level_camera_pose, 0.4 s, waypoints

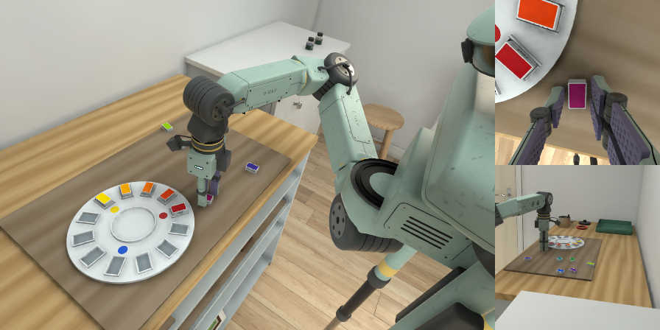R -37 509 447, 0 100 1, 28 -1 96, 29. Base. Camera 543, 8 67 74, 99 -12 0
R491627362500600501528499596029 B500500500

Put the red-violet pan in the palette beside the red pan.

R491627362500600500528500596014
